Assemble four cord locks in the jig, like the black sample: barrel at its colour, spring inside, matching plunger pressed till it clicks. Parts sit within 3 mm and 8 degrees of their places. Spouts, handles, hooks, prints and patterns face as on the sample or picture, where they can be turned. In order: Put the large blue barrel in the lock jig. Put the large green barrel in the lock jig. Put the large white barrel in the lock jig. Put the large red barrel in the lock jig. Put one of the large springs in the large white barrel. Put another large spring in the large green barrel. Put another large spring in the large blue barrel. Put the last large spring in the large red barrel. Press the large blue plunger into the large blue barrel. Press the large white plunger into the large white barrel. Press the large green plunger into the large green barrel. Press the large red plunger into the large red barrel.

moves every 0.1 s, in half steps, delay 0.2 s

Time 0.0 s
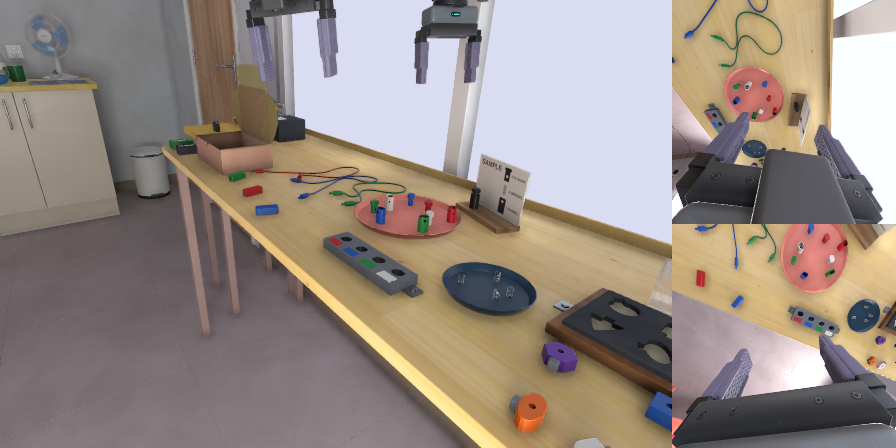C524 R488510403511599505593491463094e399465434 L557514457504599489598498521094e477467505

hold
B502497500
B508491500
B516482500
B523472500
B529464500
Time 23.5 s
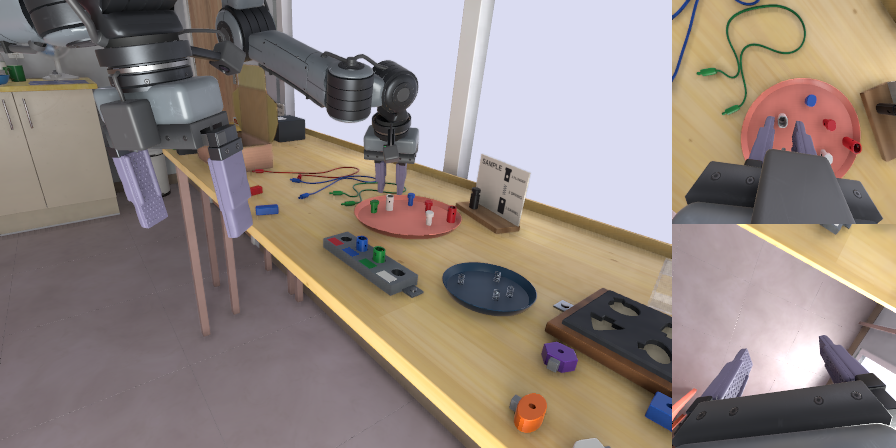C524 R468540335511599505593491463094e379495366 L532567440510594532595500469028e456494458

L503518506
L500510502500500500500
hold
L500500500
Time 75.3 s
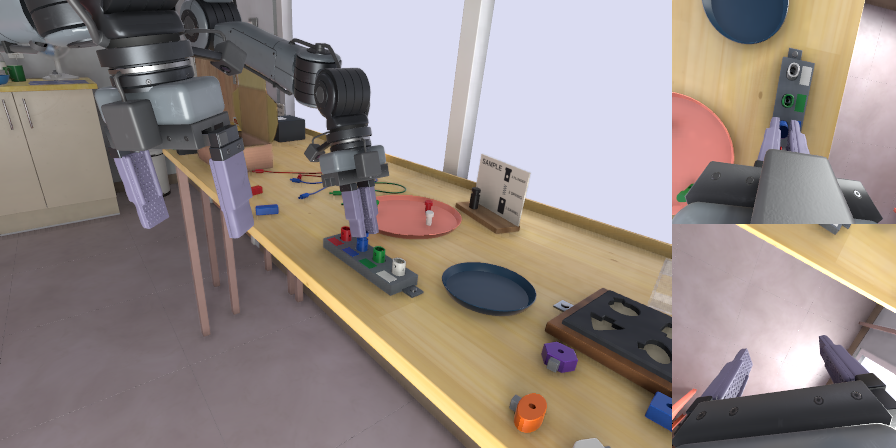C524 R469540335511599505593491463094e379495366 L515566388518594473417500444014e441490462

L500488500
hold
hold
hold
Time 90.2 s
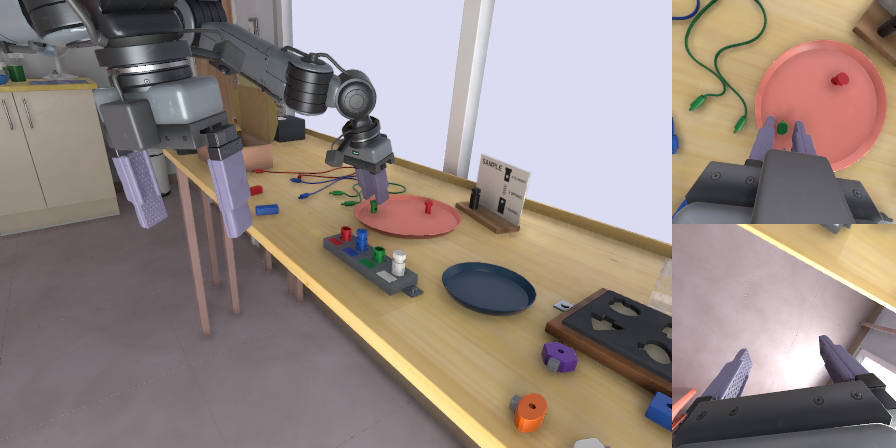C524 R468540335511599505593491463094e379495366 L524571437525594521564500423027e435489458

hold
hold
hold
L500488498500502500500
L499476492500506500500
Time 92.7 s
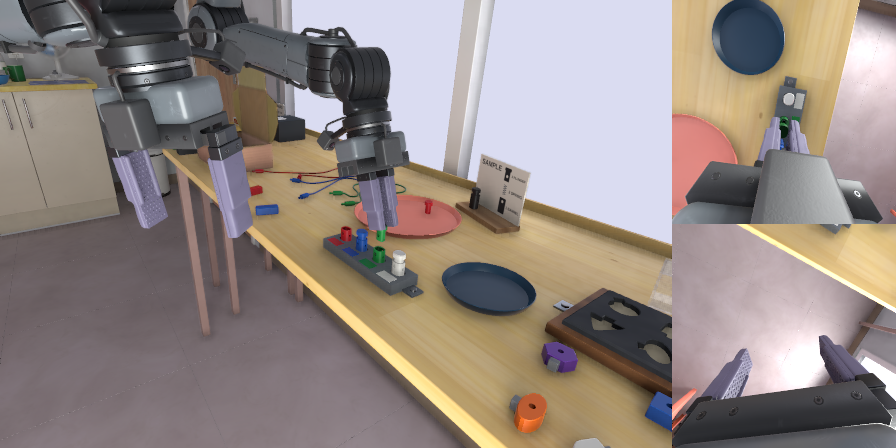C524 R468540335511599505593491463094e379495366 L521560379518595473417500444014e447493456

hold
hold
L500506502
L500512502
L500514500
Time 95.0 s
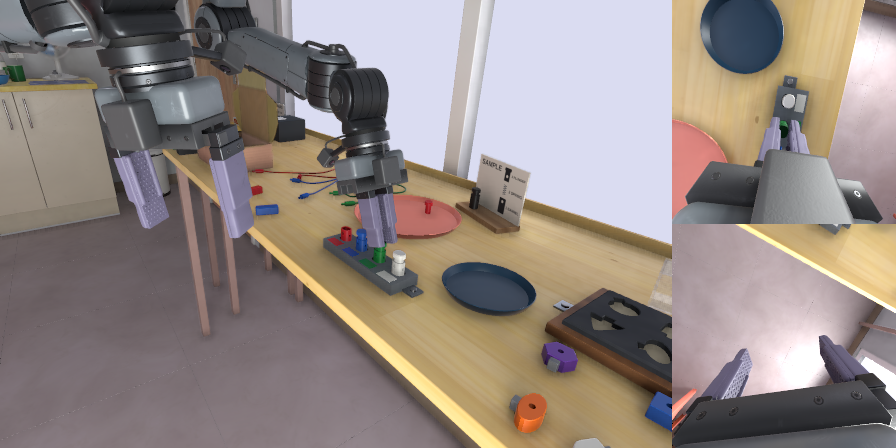C524 R469540335511599505593491463094e379495366 L521566379519594472417500444014e449493457

L491538508
hold
hold
hold
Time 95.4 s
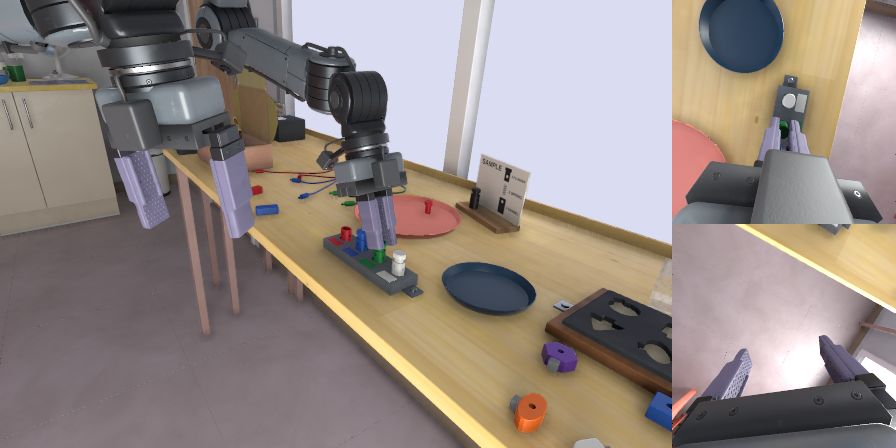C524 R469540335511599505593491463094e379495366 L521567379520594472417500444014e449493457

L493518505
L496508503
L498498502
L498490500
L500490500
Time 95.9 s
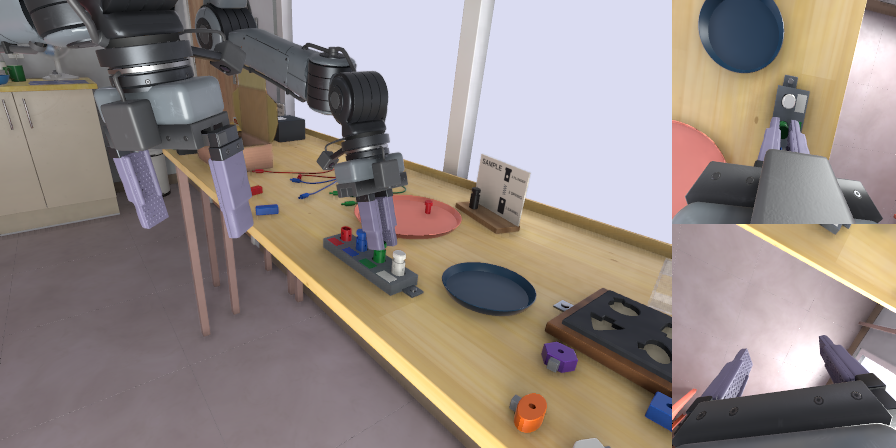C524 R468540335511599505593491463094e379495366 L521567379519594473417500444014e449493457

L500494500
hold
hold
hold
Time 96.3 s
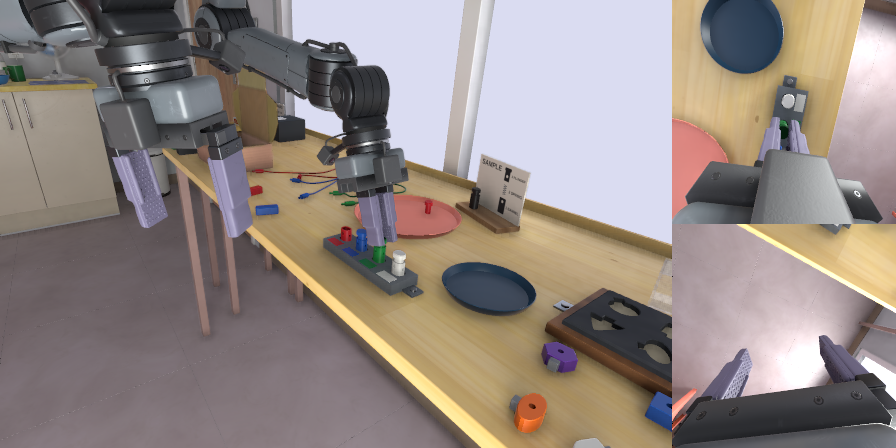C524 R468539335511599505593491463094e379495366 L521565379519595473417500444014e449493456

L500506500
L500512502500500502514
L500510502
hold
L498502500
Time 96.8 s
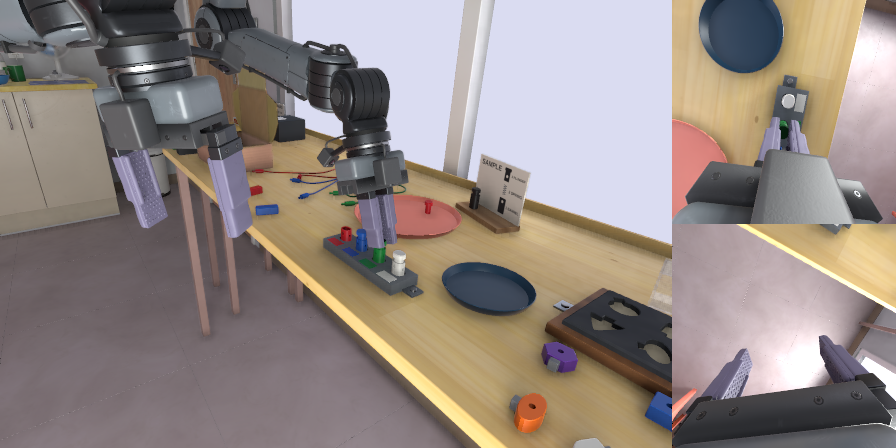C524 R468540335511599505593491463094e379495366 L521567379518595473417500444014e450494456

hold
hold
hold
hold
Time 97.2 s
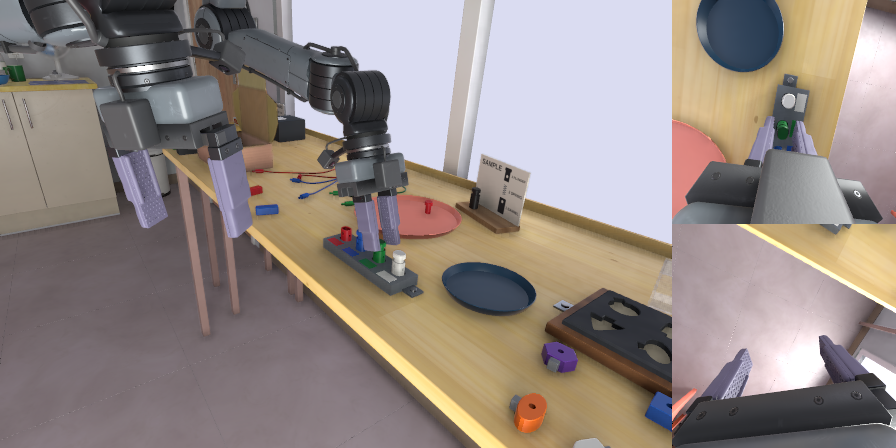C524 R468540335511599505593491463094e379495366 L521567379518595473417500444028e450493456

L502484502
L505468507500496500500
L514468524500476500500
L526476542500454500500
L531486549500444498500
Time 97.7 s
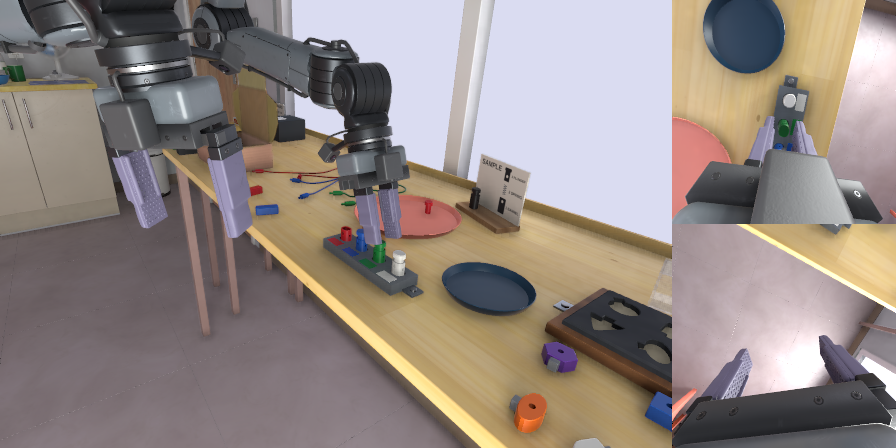C524 R468540335511599505593491463094e379495366 L522563380519595474420500440028e447493456

L529496550502440498500
L529502548502438500500
L529504548500438500500
L529504548500440498500
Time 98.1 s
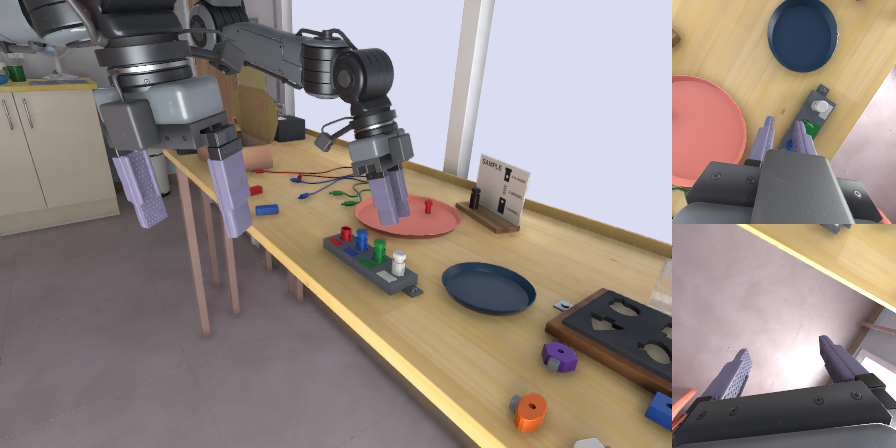C524 R468540335511599505593491463094e379495366 L528560391528595485453500412028e447492460

L527504548500440500500
L525502548500440500500
L527502548502440500500
L527504548502440500500
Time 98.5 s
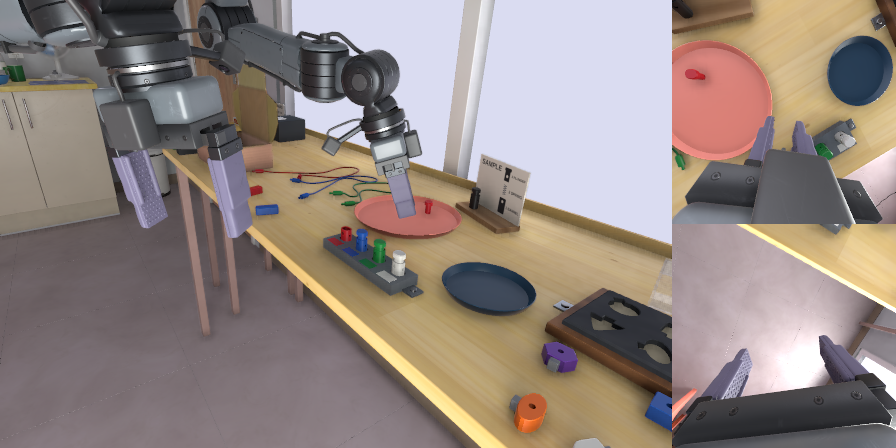C524 R468540335511599505593491463094e379495366 L534561402532595499498499400028e451492461

L525504548502438500500
L523502547500440500500
L525502548500440500500
L523504549502440500500
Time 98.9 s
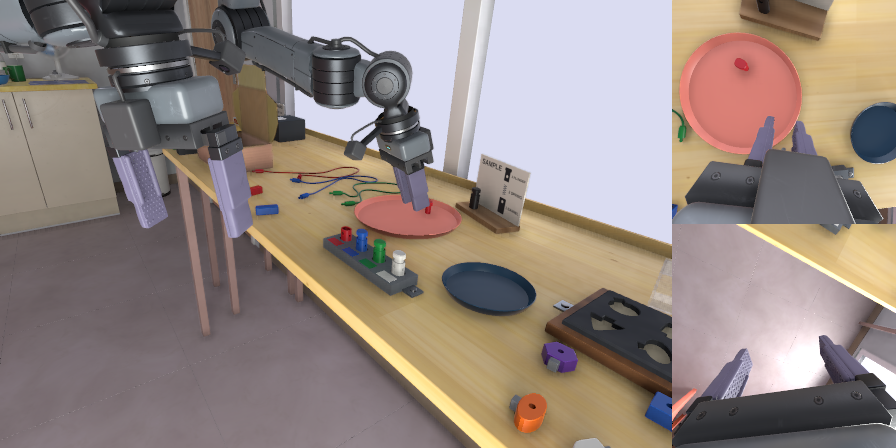C524 R468540335511599505593491463094e379495366 L540562413529595514544500410028e459494459

L523504547502440500500
L523504547500440500500
L523502547500440500500
L523502547502444500500
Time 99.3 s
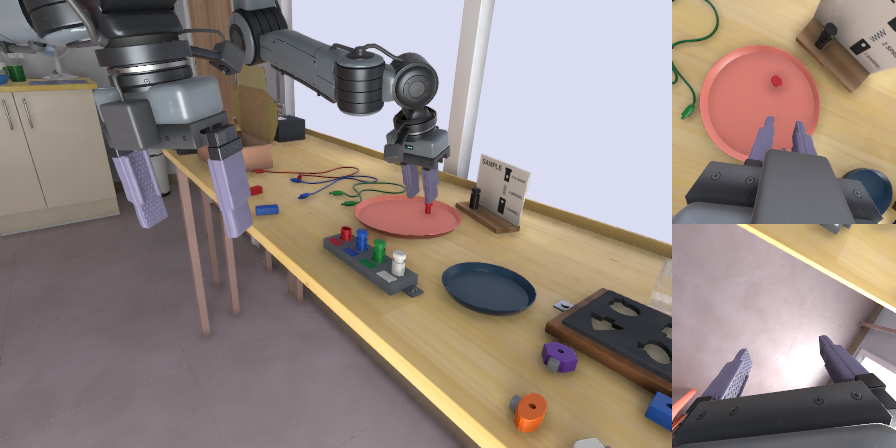C524 R468540335511599505593491463094e379495366 L545562423520595526580500440028e468494456

L523504547502450500500
L517508536500470500500
L510510521500490500500
hold
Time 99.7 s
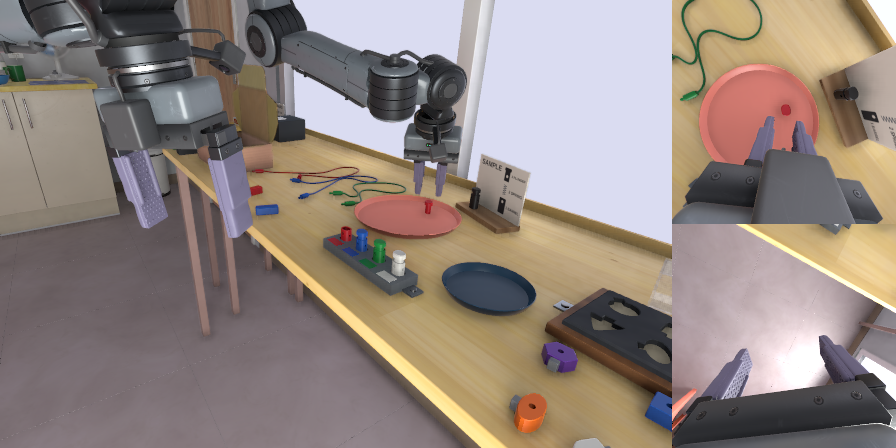C524 R468540335511599505593491463094e379495366 L550563434508594532597500476028e475494453

L502502502500500500500
hold
L500500500
L498502500
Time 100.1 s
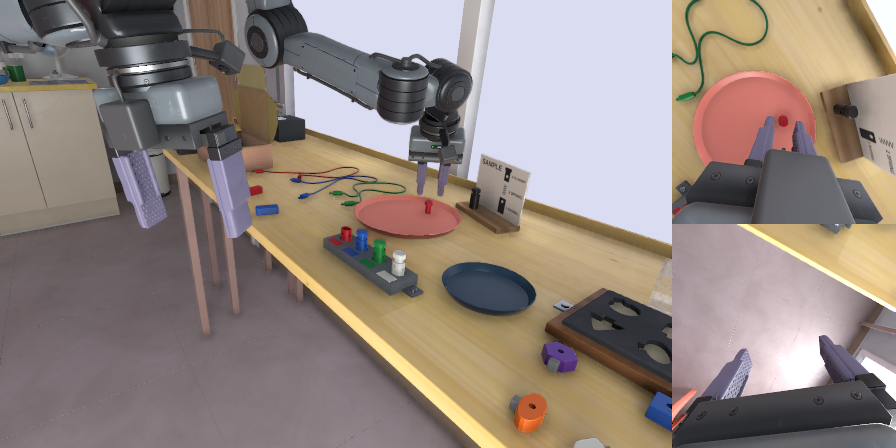C524 R468540335511599505593491463094e379495366 L551564436507595532598500479028e474495452

L501510504
L501520508500498500500
L501526508
L499528508500500500472
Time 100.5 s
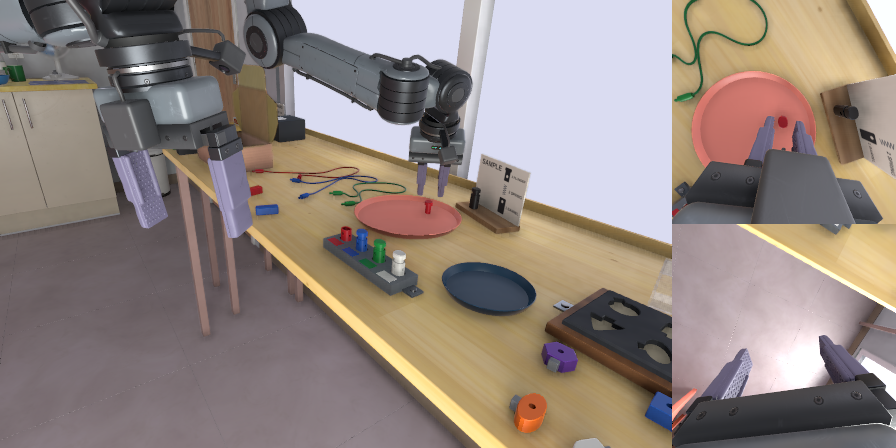C524 R468540335511599505593491463094e379495366 L551566436507595532598500479028e473495449

L501518506
L501508504
L502502502
hold
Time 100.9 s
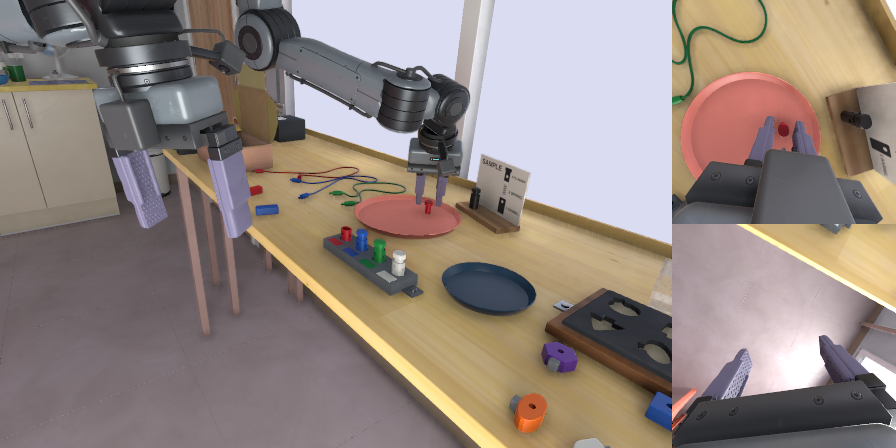C524 R468540335511599505593491463094e379495366 L551571438507595532598500479028e471496445

hold
hold
hold
hold
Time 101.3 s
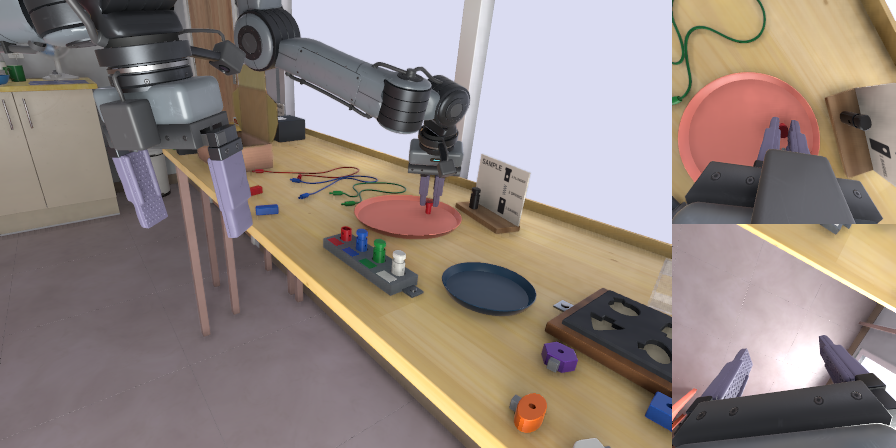C524 R468540335511599505593491463094e379495366 L551571438507595532598500479015e471496445

L496486499500504500500
L493472493500510500500
L483472483500530500500
L473480472500550500500e460494548
L466490469500558500500e446494540
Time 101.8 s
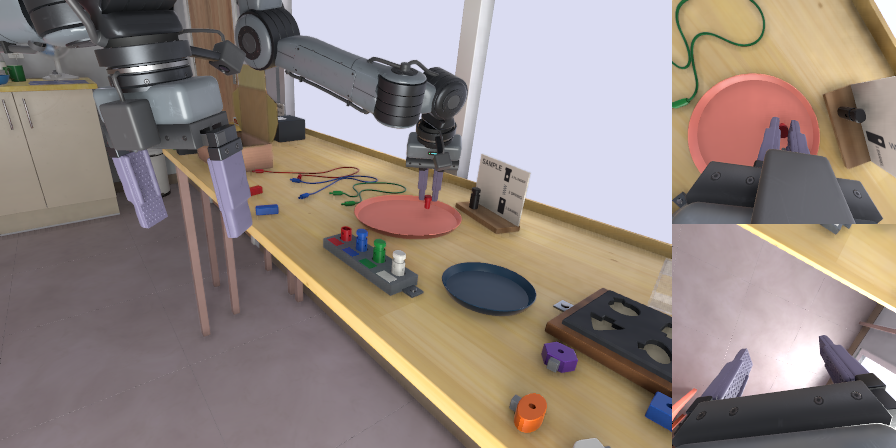C524 R469540335511599505593491463094e379495366 L549566436511595531595500468015e469495451

L470494471500560500500e441494525
L474494468500562500500
L472496468500562500500
L470496469498560500500
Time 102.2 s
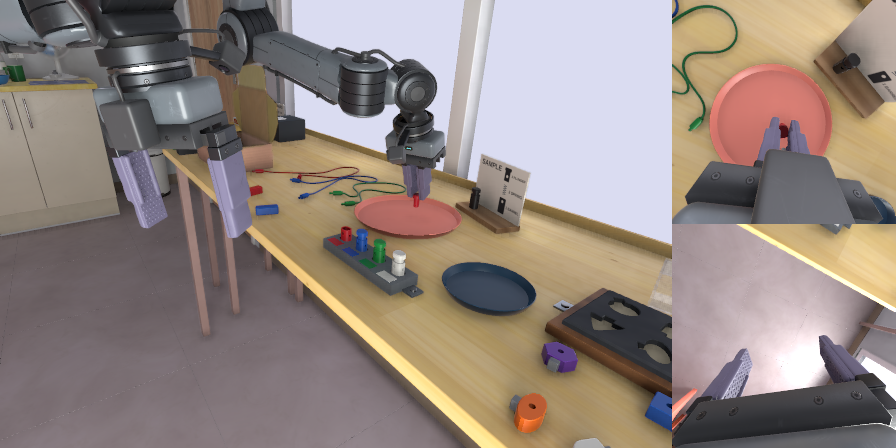C524 R468540335511599505593491463094e379495366 L543564429523594523570500429015e457494458

L470496469498560500500
L470494469500560500500
L470494469500560500500
L470496467498560500500
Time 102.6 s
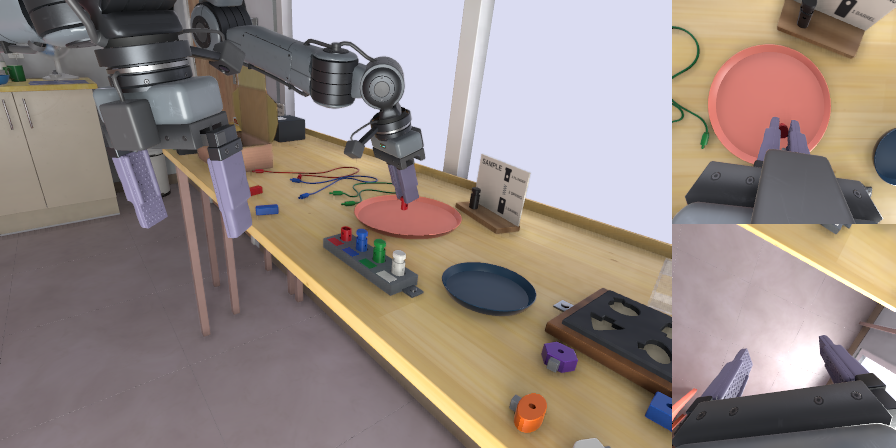C524 R468540335511599505593492463094e379495366 L535563421532594508524500403015e445491461

L468496467498560500500
L466494469500560500500e472486513
L468494469500560500500e480488514
L468496467498560502500e485490507
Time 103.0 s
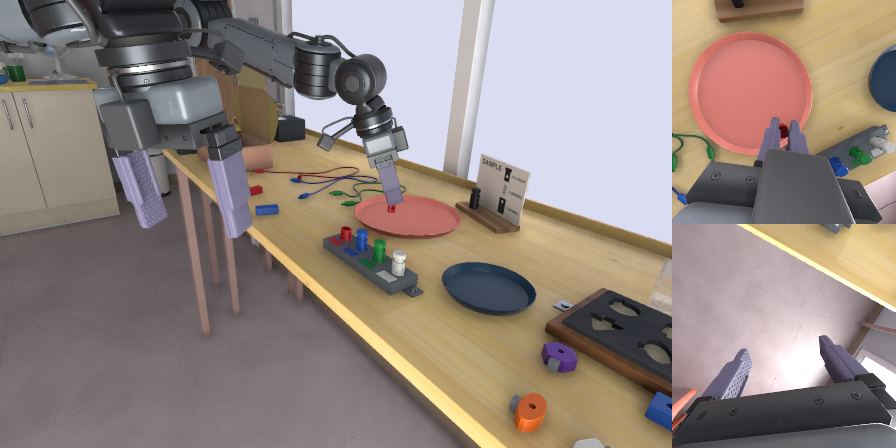C524 R468540335511599505593492463094e379495366 L528562415532595495484500401015e436488464

L466496467498560502500e491494504
L464496468500560500500e495496505
L464496470500560500500e503500506
L464494470500560502500e513502506
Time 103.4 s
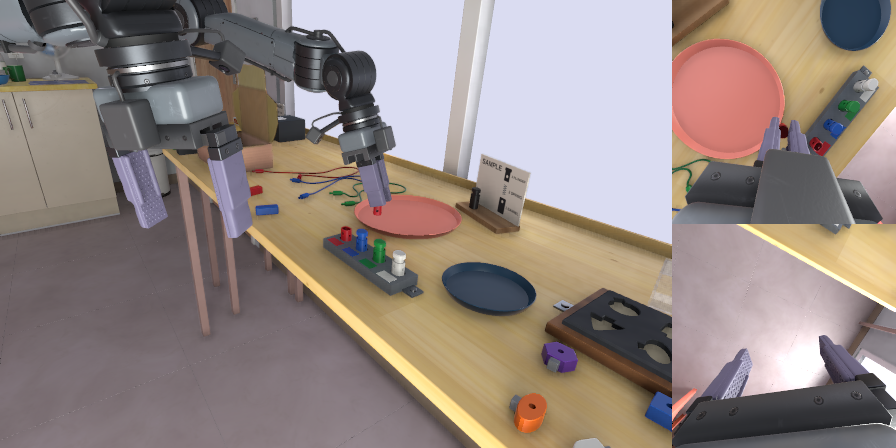C524 R468540335511599505593491463094e379495366 L520561407525595480436500423015e434486466

L464494470500560502500
L462496468498558502500
L462498468498552502500
L471502475500534500500
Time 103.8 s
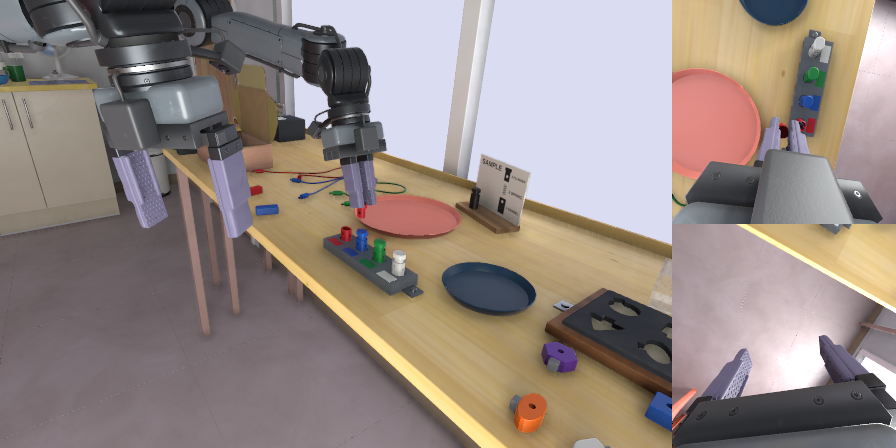C524 R468540335511599505593491463094e379495366 L513560401514595472411500454015e438487468

L483506485500514500500
L491506494
hold
hold
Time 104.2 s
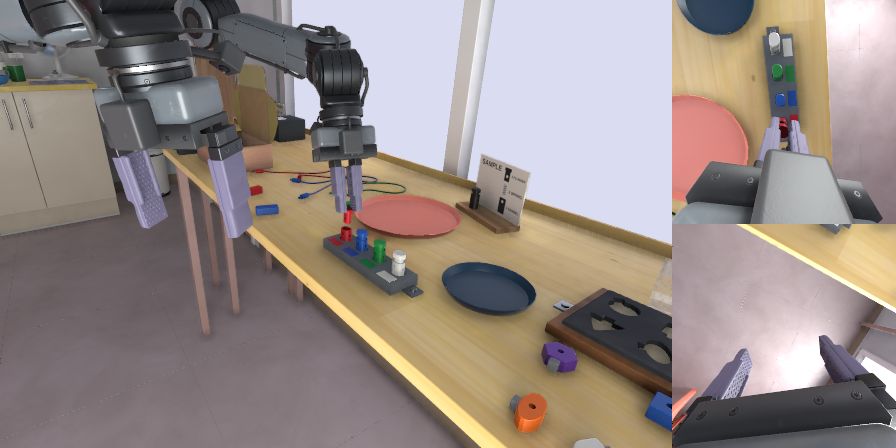C524 R468540335511599505593491463094e379495366 L508561397510595469405500469015e440487468

hold
L500506502
L500512502
L500514500
L500514498
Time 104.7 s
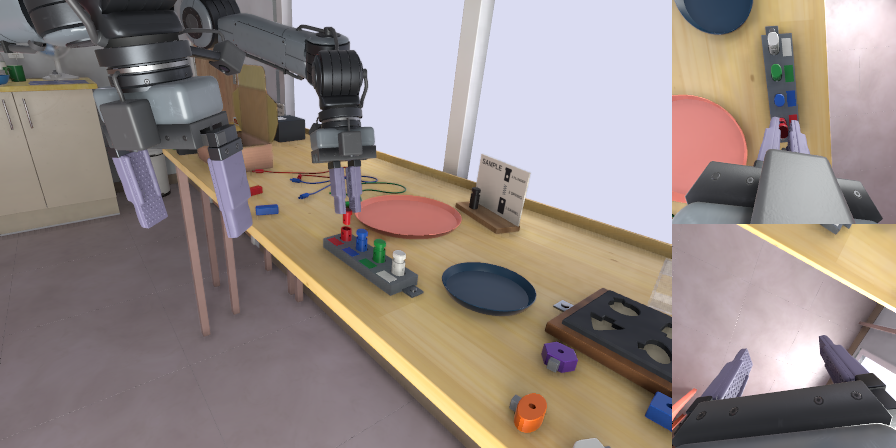C524 R468540335511599505593491463094e379495366 L508562397510595470405500469015e440487469

L500516500
L500516500
L500510500
L500504500
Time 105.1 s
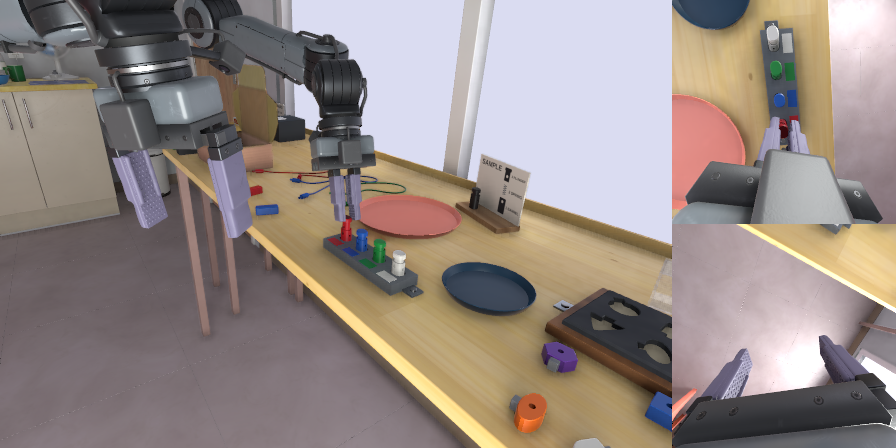C524 R468540335511599505593491463094e379495366 L508565397510595470405500469015e441487469

L500502500
L500502500
hold
hold
hold
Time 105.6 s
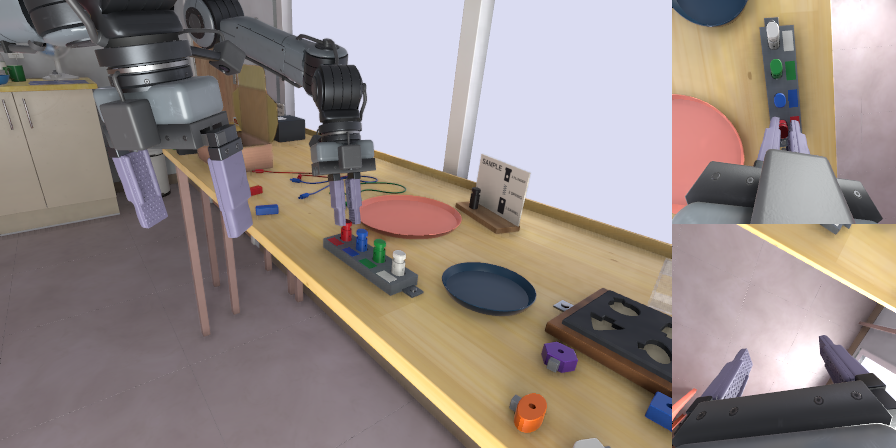C524 R468540335511599505593491463094e379495366 L508566397510595469405500469015e441487469

L498510502
L496520503
L493526505
L491532508
L491536508
L489536508
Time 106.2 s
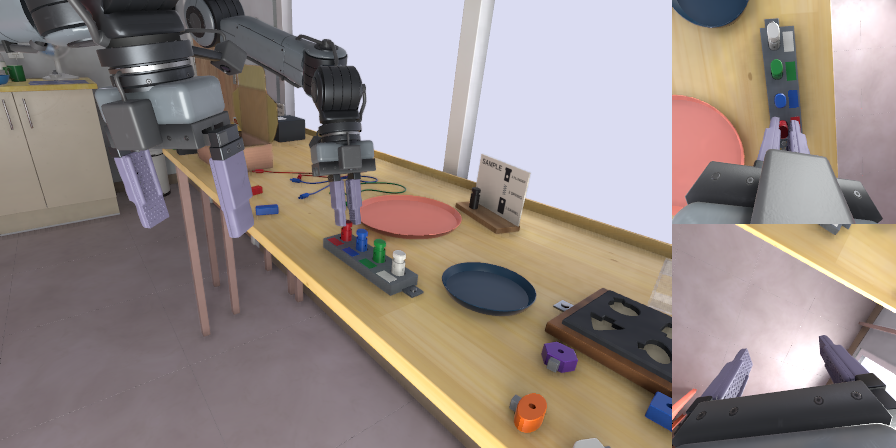C524 R469540335511599505593491463094e379494366 L508566397511594468405500469015e441486470

hold
L489532508
hold
hold
L493520505
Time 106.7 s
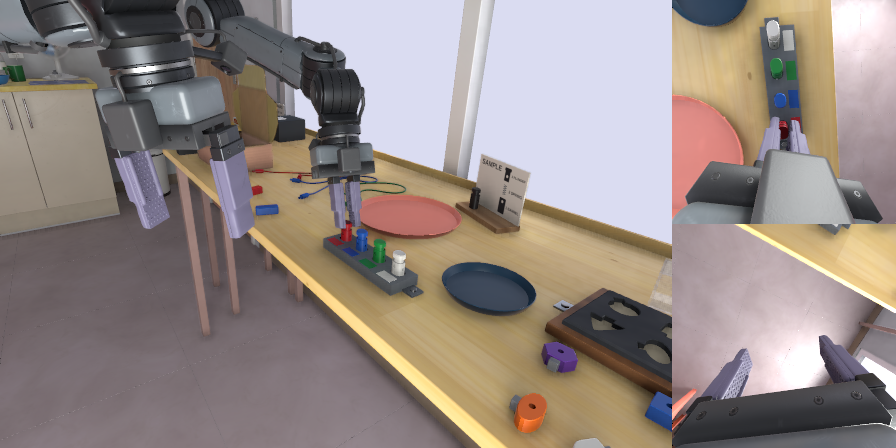C524 R469540335511599505593491463094e379495366 L508567397511594468405500469015e441486471

L496508503
L498498500
L500492500
L500490500
L500494500
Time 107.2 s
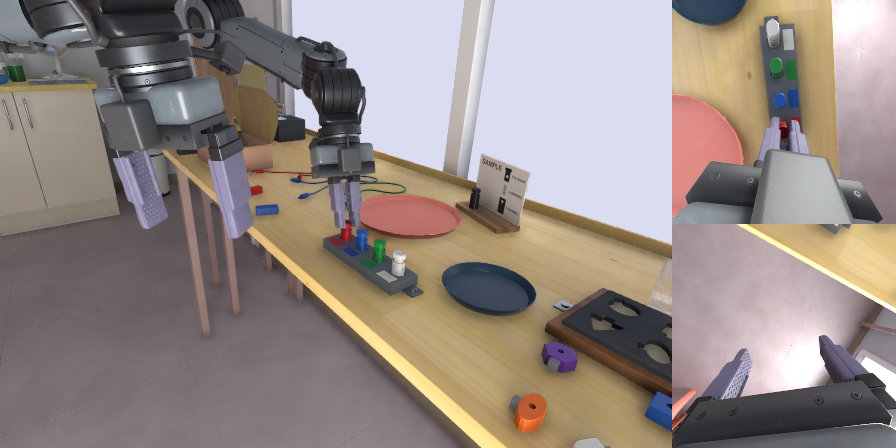C524 R468540335511599505593491463094e379495366 L508567397510595469405500469015e441487470

hold
hold
L500506500
L500512500500500500513
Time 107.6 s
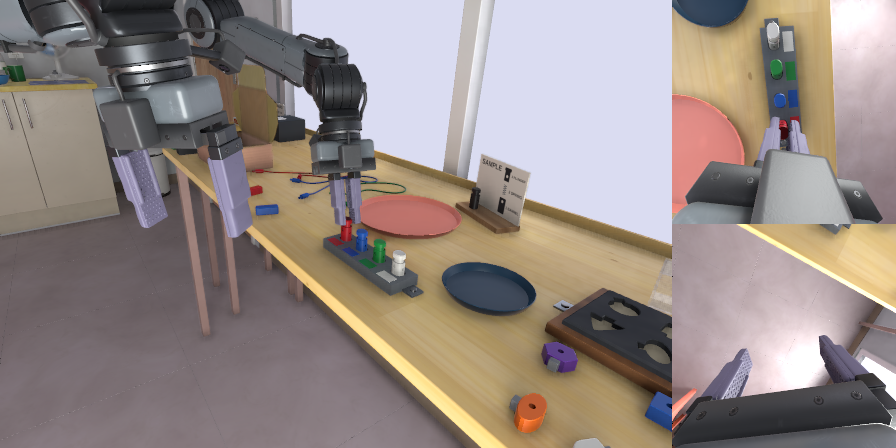C524 R468539335511599505593491463094e379495366 L508566397510595469405500469015e441487469

hold
L500502500
L500502500
hold
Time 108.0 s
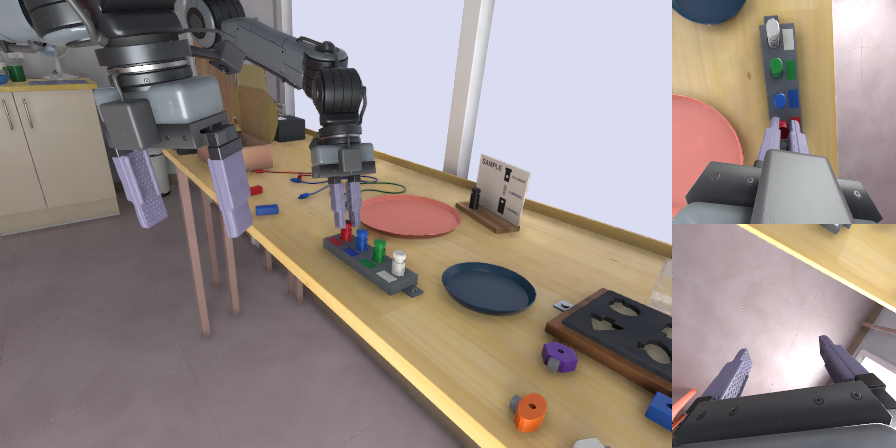C524 R468540335511599505593491463094e379495366 L508567397510595469405500469015e442487470

hold
hold
hold
L500484502
L499464504500500500532
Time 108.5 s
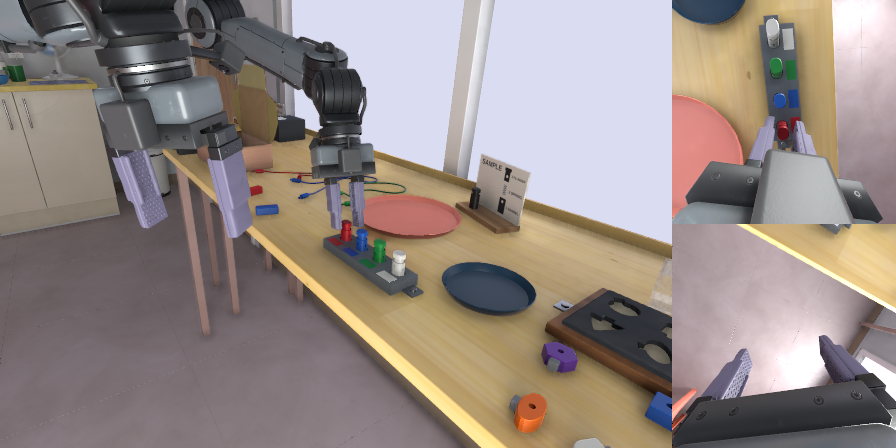C524 R468540335511599505593491463094e379495366 L508567397510595469405500469028e442487470

L490440514
L482424526e465492496
L476432535e465490498
L476450535e475486507
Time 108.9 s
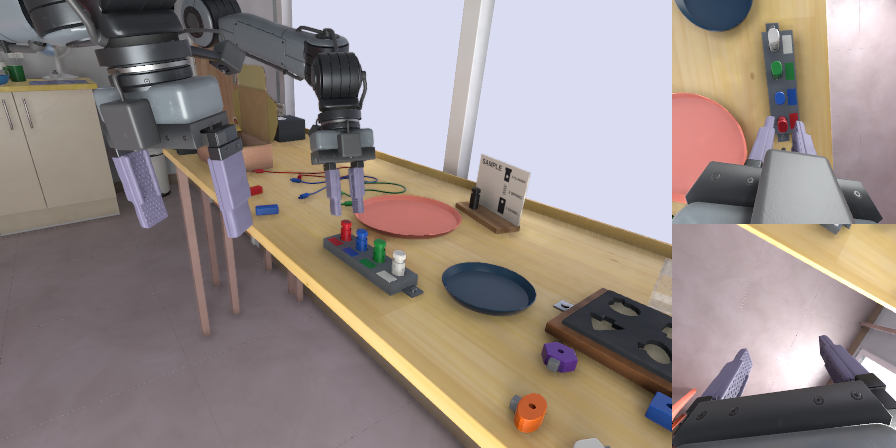C524 R468540335511599505593491463094e379495366 L507557399510595469405500469031e437486470

L481468528
L489482516
L495492507
hold
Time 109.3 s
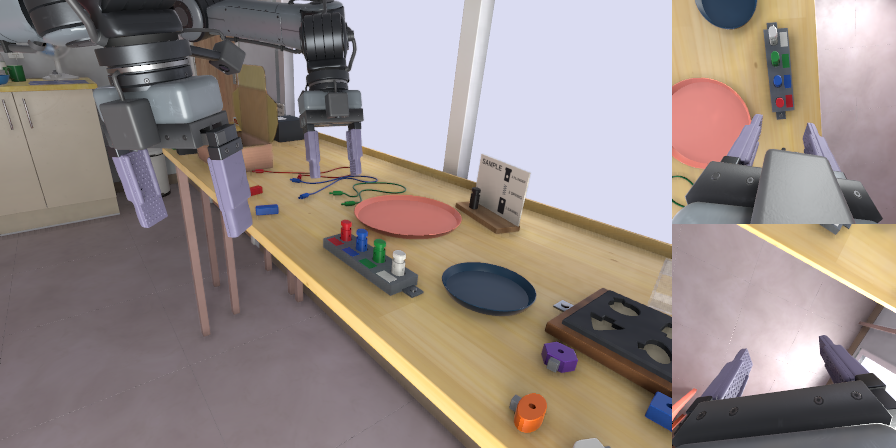C524 R468540335511599505593491463094e379495366 L502547406510595470405500469060e432483471

hold
hold
hold
hold
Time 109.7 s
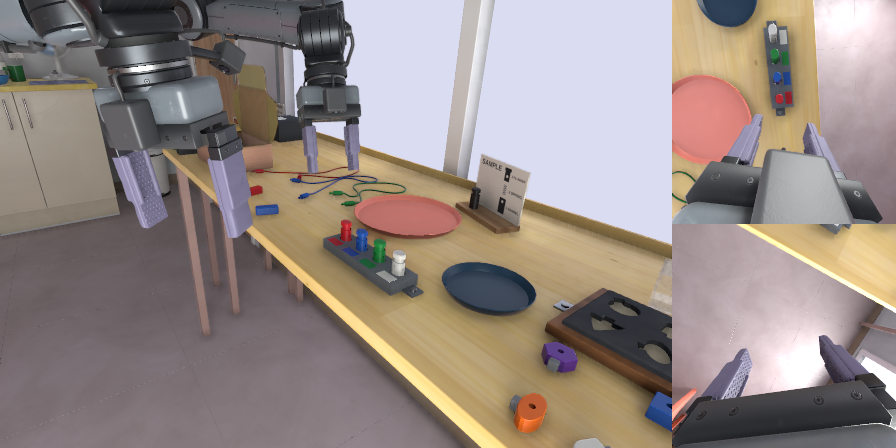C524 R468540335511599505593491463094e379495366 L502546406510595469405500469060e432483472

hold
hold
hold
hold
